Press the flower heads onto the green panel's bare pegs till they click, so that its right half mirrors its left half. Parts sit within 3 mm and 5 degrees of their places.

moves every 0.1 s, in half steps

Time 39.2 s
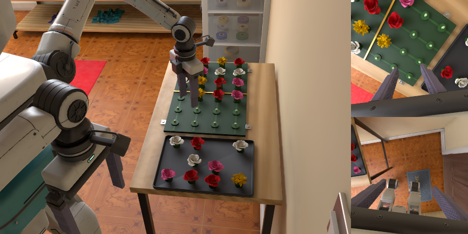C541 R446651355500600500454500411128e400595296 L491701495500600501550500413060e431594516

L463504405
L463504405
L465508409
L469516418
L478526443
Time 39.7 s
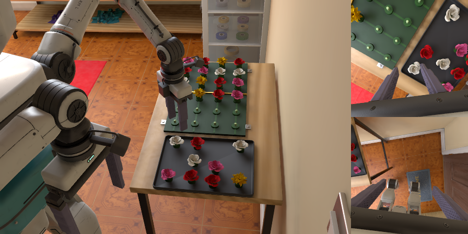C541 R446651355500600500454500411128e400595296 L482703472500600501550500413060e437594514

L488528470
L496516487
L499504496
hold
hold
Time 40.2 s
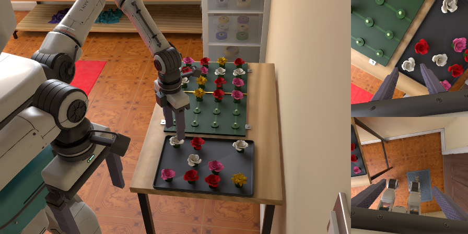C541 R446651355500600500454500411128e400595296 L480707466500600500550500413060e440597514

L500516502
L498532502
L498538502
L498538502
L498536502
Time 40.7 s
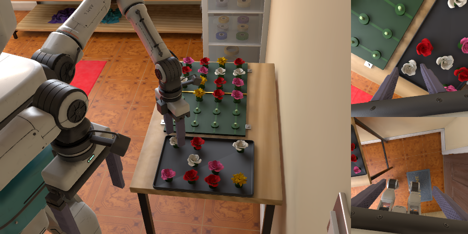C541 R446651355500600500454500411128e400595296 L479716467500600500550500413060e443602515

L498532502
L500518502
hold
hold
L500500498500500500469
hold
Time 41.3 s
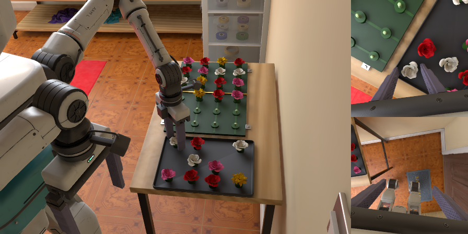C541 R446651355500600500454500411128e400595296 L480719467500600500550500413060e444606515

L500500500
hold
hold
hold
L500496500
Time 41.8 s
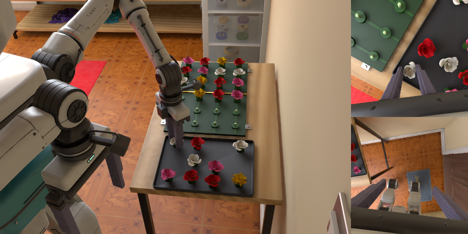C541 R446651355500600500454500411128e400595296 L480719467500600500550500413035e444606515

L500480500
L500460500
L501436506500502500492
L501422516
L502438546
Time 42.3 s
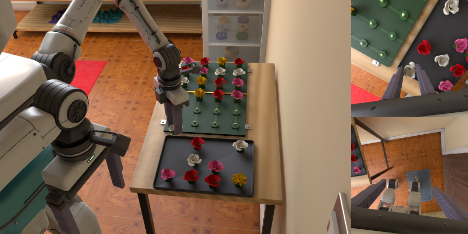C541 R446651355500600500454500411128e400595296 L480706468501600500549500413034e438595514

L506464576
L509486594500498502504
L510496600
L510500602502500500500
L508500602
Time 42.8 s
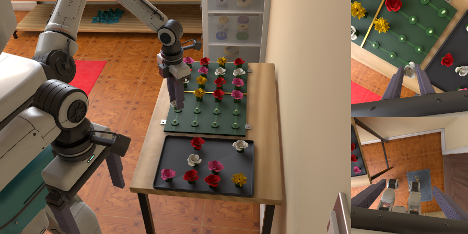C541 R446651355500600500454500411128e400595296 L482701496500600499550499414033e425590516

L508500600e481500507
L508500598e487506508
L510502600e492514510
L509506596
L506522576
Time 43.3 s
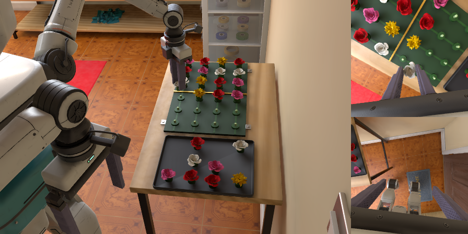C541 R446651355500600500454500411128e400595296 L484702523500600499550499413034e421593519

L503540552
L503546526
L503540508
L500524500
L500506500500500500490
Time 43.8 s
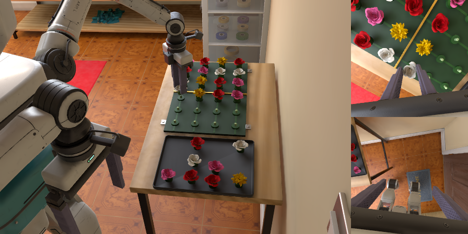C541 R446651355500600500454500411128e400595296 L485711528500600500550500413037e425599521

L500500498500500500490
L500500498500500500490
L500500500
hold
hold
hold
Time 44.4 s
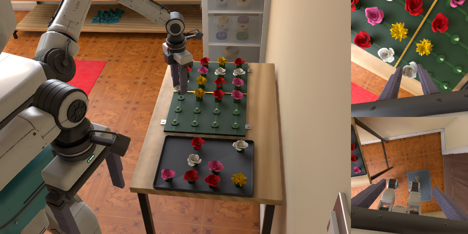C541 R446651355500600500454500411128e400595296 L485711528500600500550500413043e425599521

L500506498
L500512498
L498514500
L500514500
L500514500
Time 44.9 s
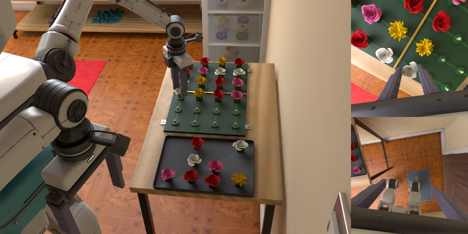C541 R446651355500600500454500411128e400595296 L485715528500600500550500413044e426601521

L500514500
L500516500
L500516500
hold
hold
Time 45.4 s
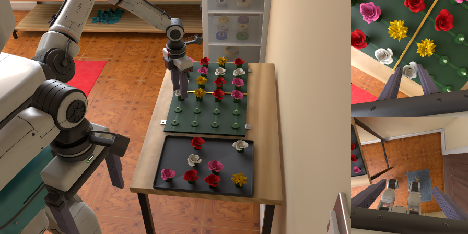C541 R446651355500600500454500411128e400595296 L485717528500600500550500413044e427602522

L500500498
L500492498
hold
hold
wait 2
L500498500
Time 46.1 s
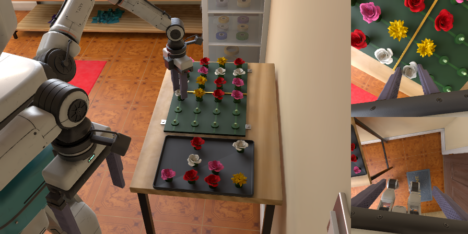C541 R446651355500600500454500411128e400595296 L485717528500600500550500413044e427601521

hold
hold
hold
L500498498500500500516
hold
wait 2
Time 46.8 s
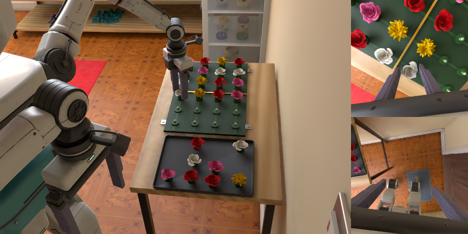C541 R446651355500600500454500411128e400595296 L485716528500600500550500413060e427601521

hold
hold
L500492502
L500470500
L503446495
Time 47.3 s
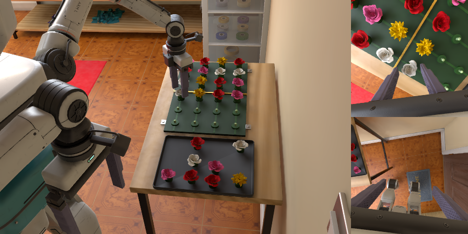C541 R446651355500600500454500411128e400595296 L485712528500600500550500413060e426600521

L510428486
L520432466
L538460440
L551488422
L556502415
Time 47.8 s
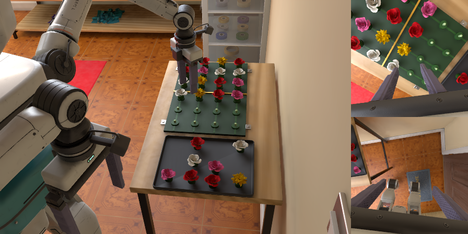C541 R446651355500600500454500411128e400595296 L494700513500600500550500413060e427597519

L557502412
L555502413
L554502417e552552497
L553502421e550566497
L550502426498502498500e543614504
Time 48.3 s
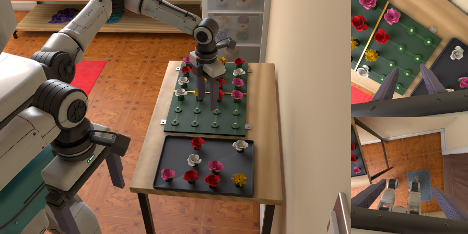C541 R446651355500600500454500411128e400595296 L509701490499600501550501413060e442611519

L542502438e535664502
L537502449e533668482
L534502453500498498500e540628460
L542498440
L548500426
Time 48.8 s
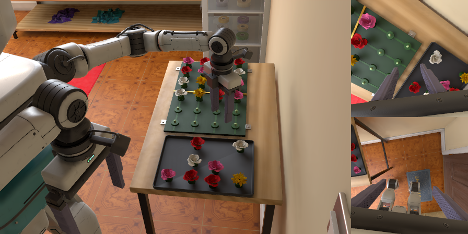C541 R446651355500600500454500411128e400595296 L519702475500600499550500414060e453648511

L554502415e567542421
L556508415e561522422
L546516431e545516435
L529526456
L515526479
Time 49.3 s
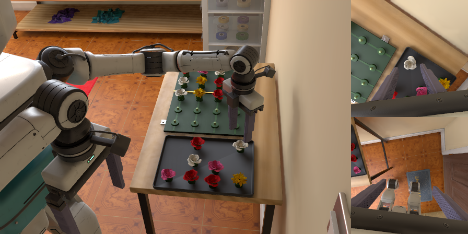C541 R446651355500600500454500411128e400595296 L531706457500600500550500413060e467656492

L507512493
hold
L500500500
hold
L500508500
L500522502
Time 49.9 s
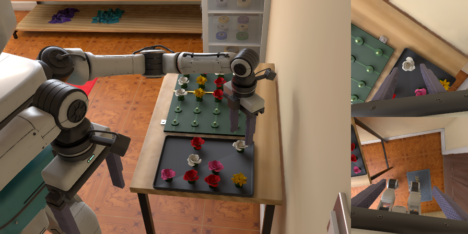C541 R446651355500600500454500411128e400595296 L531707456500600500550499413060e467657492

L498534502
L498540502
L498538502
L498536502
L500528500
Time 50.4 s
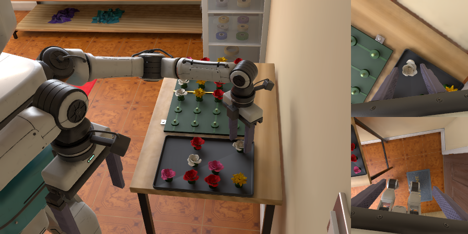C541 R446651355500600500454500411128e400595296 L531716457500600500550499413060e465660492

L500514500
hold
hold
L500500500500500500467
L500500500
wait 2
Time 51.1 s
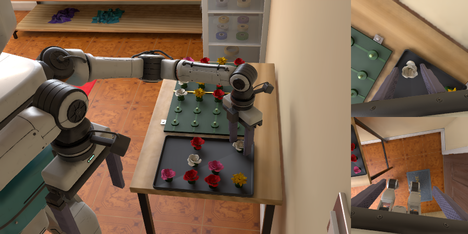C541 R446651355500600500454500411128e400595296 L531719457500600500550499413049e465661492

hold
hold
L500490500
L500470500
L501444504
